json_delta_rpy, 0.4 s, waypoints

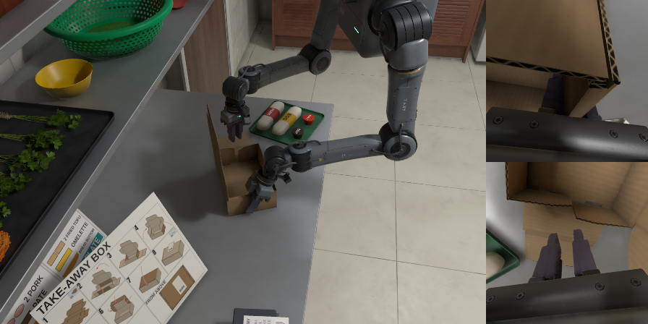R 455 -64 103, 6 -3 -100, 88 47 4, 20. L 454 219 25, 44 3 -90, -7 100 0, 14. Base. Camera 577 1242 1155, -8 -74 -67, -99 15 -5

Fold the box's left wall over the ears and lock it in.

{"right": {"position": {"x": 1.2, "y": -36.4, "z": -5.2}, "rotation": {"roll": -3.0, "pitch": -1.7, "yaw": 30.9}, "grip": 0.00}, "left": {"position": {"x": -1.1, "y": 1.0, "z": -4.3}, "rotation": {"roll": 0.3, "pitch": -1.0, "yaw": -0.1}, "grip": 0.13}, "base": {"forward": 0.1, "left": 0.0, "turn_left": 0.0}}
